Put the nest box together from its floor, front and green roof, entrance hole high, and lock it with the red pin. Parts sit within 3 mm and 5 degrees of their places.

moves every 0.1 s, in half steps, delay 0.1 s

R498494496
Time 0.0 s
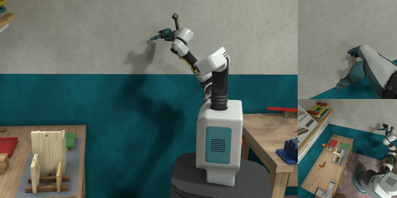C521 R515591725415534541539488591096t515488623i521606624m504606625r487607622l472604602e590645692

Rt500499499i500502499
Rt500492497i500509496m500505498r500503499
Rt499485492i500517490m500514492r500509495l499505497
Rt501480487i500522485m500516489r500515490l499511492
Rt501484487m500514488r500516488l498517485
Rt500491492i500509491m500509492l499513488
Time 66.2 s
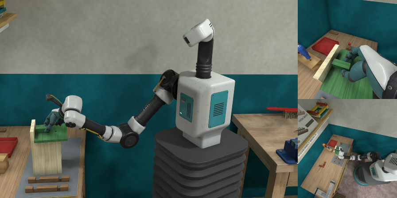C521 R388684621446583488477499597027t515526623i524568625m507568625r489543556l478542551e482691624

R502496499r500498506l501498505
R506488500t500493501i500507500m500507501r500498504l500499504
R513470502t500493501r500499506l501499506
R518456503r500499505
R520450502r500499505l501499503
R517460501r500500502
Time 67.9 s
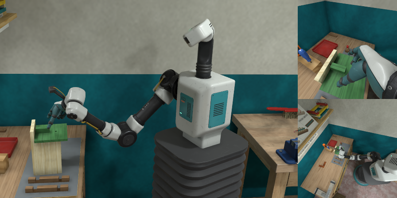C521 R392675622446583488477499597070t515490624i516604624m506544578r490541566l478539560e479689623

Rm500500496
hold
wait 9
R501496502502498499500t500501501i499498501
R493490512508486498500t500512502i499482502
R485486527517472493500
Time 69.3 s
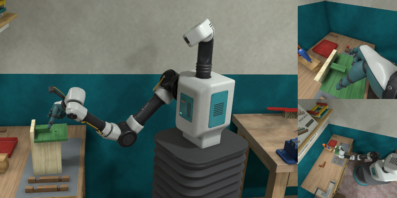C521 R391675623447584488474497597066t515490623i515599625m506544574r490541566l478539560e479689624

R475484547528456489500t500513501
R467488562540444488500i500491500
R464496567546436488500i500490500
R462506568549434489500t500503499
R464514566549434489500t500509499
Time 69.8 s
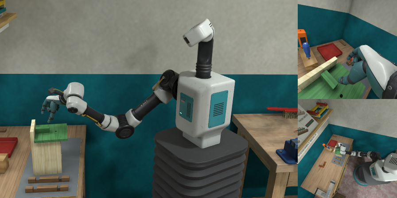C521 R382675639461592497429472565041t515505625i515578626m506544574r490541566l478539560e477687647

R463522564549436489500t500510500
R465530563548436487500t500505500i500499500
R467536564548436487500t500502500i501493499l501500499
R470540566548434487500t500503500i500499500l501500500
R472544565546434488500t500501500i500500499
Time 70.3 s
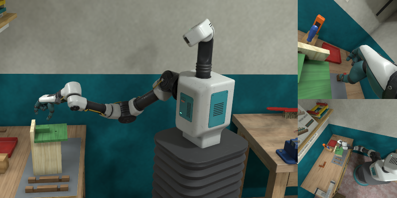C521 R373684656468593517406467504030t515514625i515575625m506544574r490541566l479539559e480678674

R474548565546436488500t500503500i500503500
R476554564547436490500
R477560561549436495500
R476568560552436501500
R477574555554440504500
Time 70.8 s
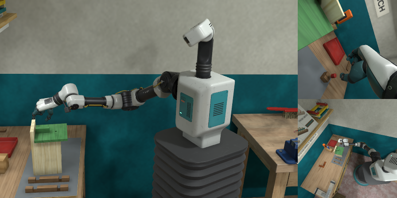C521 R366699672458584535419483444029t515516625i515577625m506544574r490541566l479539559e483670686

R479578548555446508500
R484570536549456510500
R489556524539468511500
R495530512523482508500
hold
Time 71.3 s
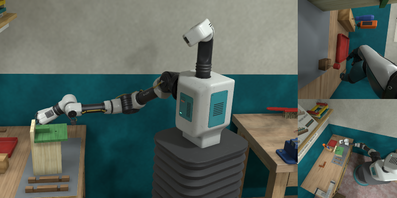C521 R362712679442568545438499421029t515516625i515577625m506544574r490541566l479539559e484675682

hold
R504496499
hold
R502502501t500505500i500496500
R501514502
R499524502t500512500i500489500
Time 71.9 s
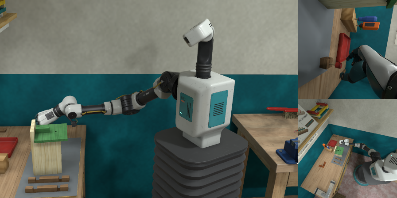C521 R362714680441567545439500421024t515520625i515574625m506544574r490541566l479539559e483676681

R497530503t500512500i500489500
R499522502t500510500i500489500
R502512501t500504499i500496499
Rt500502500i500497500
Rt500504499i500496499
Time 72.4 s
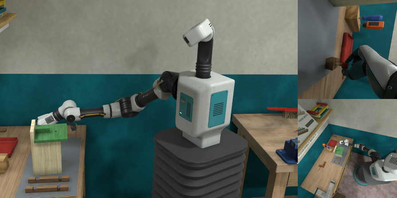C521 R361719681441567545439500421008t515531624i516563625m506544574r490541566l479539559e482677678

Rt501508498i501491498m500500498r500500498l500500498
R502496499t501513496i502487496m500500497r500500497
Rm500500497r500500497l501500497
Rt501513496m500500497r500500497
Rm500500497r500500497l501501498
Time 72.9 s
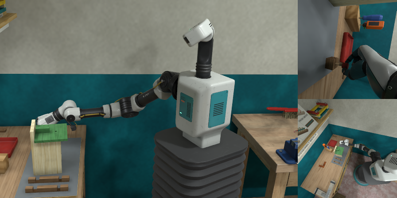C521 R361719681441567545439500421005t515533624i516562625m506544570r490540562l479539556e482677678

Rt501512496m500500497r500500497l500500498
hold
Ri502487496m500500497r500501497l500500498
hold
Rm500500497r500501498l500501498
R504486499
